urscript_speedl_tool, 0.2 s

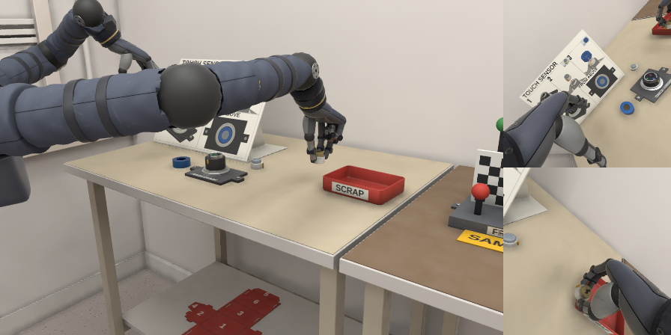R 144 280 967, -1 100 0, 63 1 78, 24, tips 15 26 124, 24 65 125, 6 65 125, -10 43 56, -22 42 51. L -307 147 1199, 0 100 0, -82 0 -57, 96, tips 15 12 123, 21 -106 124, 4 -106 125, -13 -107 122, -28 -104 102. Base. Camera 1209, -1 30 95, 100 3 0

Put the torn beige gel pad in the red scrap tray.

speedl(in_tool([-0.140, 0.048, 0.014, -0.04, 0.02, 1.16]), a=5) # right
rq_move(230) # right
set_thumb([0.000, 0.000, 0.000]) # right
set_index([0.000, 0.000, 0.000]) # right
set_middle([0.000, 0.000, 0.000]) # right
set_ring([0.000, 0.000, 0.000]) # right
set_little([0.000, 0.000, 0.000]) # right
speedl(in_tool([0.000, 0.000, 0.000, 0.00, 0.00, 0.00]), a=5) # left
rq_move(0) # left
set_thumb([0.000, 0.000, 0.000]) # left
set_index([0.000, 0.000, 0.000]) # left
set_middle([0.000, 0.000, 0.000]) # left
set_ring([0.000, 0.000, 0.000]) # left
set_little([0.000, 0.000, 0.000]) # left
set_base([0.000, 0.000, 0.00])
